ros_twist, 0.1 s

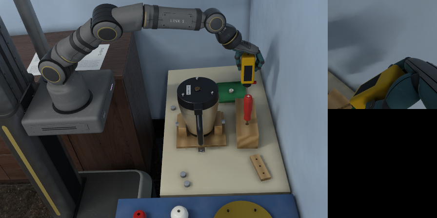R 690 20 252, 2 1 -100, 100 -6 2, 36, tips 12 12 104, 18 60 105, 4 61 105. Base. Camera 550 -928 952, -13 73 -67, 99 6 -13

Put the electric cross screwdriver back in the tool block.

twist: {linear: {x: -0.002, y: 0.001, z: -0.018}, angular: {x: 0.00, y: 0.00, z: 0.00}}
gripper: {position: 0.021}
thumb: {thumb_x: 0.000, thumb_y: 0.000, thumb_z: 0.000}
index: {index_x: 0.000, index_y: 0.000, index_z: 0.000}
middle: {middle_x: 0.000, middle_y: 0.000, middle_z: 0.000}
cmd_vel: {linear: {x: 0.000, y: 0.000}, angular: {z: 0.00}}
